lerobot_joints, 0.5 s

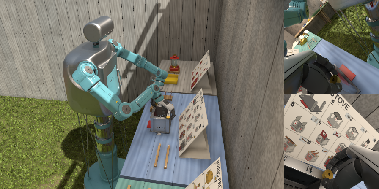R joints 46 8 -65 87 6 -92 78, 492 -28 137, 0 1 -100, 95 -30 -1, 21, tips 14 29 124, 24 64 125, 6 64 125. L joints 44 41 -60 99 86 -69 -59, 378 127 137, 0 0 -100, 19 98 0, 20, tips 17 -30 124, 24 -64 125, 6 -64 125. Torso joints 440. Base. Camera 613 -1352 1073, -19 85 -50, 98 20 -3
{"right_j1.pos": 45.8, "right_j2.pos": 7.8, "right_j3.pos": -65.1, "right_j4.pos": 87.2, "right_j5.pos": 6.0, "right_j6.pos": -92.4, "right_j7.pos": 78.2, "right_grip.pos": 21, "right_thumb_x.pos": 13.9, "right_thumb_y.pos": 28.7, "right_thumb_z.pos": 124.0, "right_index_x.pos": 23.6, "right_index_y.pos": 64.4, "right_index_z.pos": 125.2, "right_middle_x.pos": 6.1, "right_middle_y.pos": 64.2, "right_middle_z.pos": 124.6, "left_j1.pos": 44.4, "left_j2.pos": 40.8, "left_j3.pos": -59.8, "left_j4.pos": 98.8, "left_j5.pos": 86.1, "left_j6.pos": -68.7, "left_j7.pos": -58.8, "left_grip.pos": 20, "left_thumb_x.pos": 17.4, "left_thumb_y.pos": -29.5, "left_thumb_z.pos": 124.0, "left_index_x.pos": 23.7, "left_index_y.pos": -63.9, "left_index_z.pos": 124.7, "left_middle_x.pos": 5.8, "left_middle_y.pos": -64.5, "left_middle_z.pos": 124.5, "t1.pos": 440.3, "forward.pos": 0.0, "left.pos": 0.0, "turn_left.pos": 0.0}

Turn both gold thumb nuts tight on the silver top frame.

{"right_j1.pos": 51.5, "right_j2.pos": 22.0, "right_j3.pos": -70.4, "right_j4.pos": 92.5, "right_j5.pos": 30.3, "right_j6.pos": -63.0, "right_j7.pos": 39.4, "right_grip.pos": 25, "right_thumb_x.pos": 14.5, "right_thumb_y.pos": 28.8, "right_thumb_z.pos": 124.0, "right_index_x.pos": 23.6, "right_index_y.pos": 67.4, "right_index_z.pos": 125.2, "right_middle_x.pos": 6.1, "right_middle_y.pos": 67.0, "right_middle_z.pos": 124.5, "left_j1.pos": 29.2, "left_j2.pos": 44.6, "left_j3.pos": -51.3, "left_j4.pos": 117.3, "left_j5.pos": 48.8, "left_j6.pos": -59.5, "left_j7.pos": -0.8, "left_grip.pos": 25, "left_thumb_x.pos": 16.4, "left_thumb_y.pos": -27.5, "left_thumb_z.pos": 124.0, "left_index_x.pos": 23.7, "left_index_y.pos": -67.3, "left_index_z.pos": 124.8, "left_middle_x.pos": 5.8, "left_middle_y.pos": -66.5, "left_middle_z.pos": 124.5, "t1.pos": 439.6, "forward.pos": 0.1, "left.pos": 0.0, "turn_left.pos": 0.0}
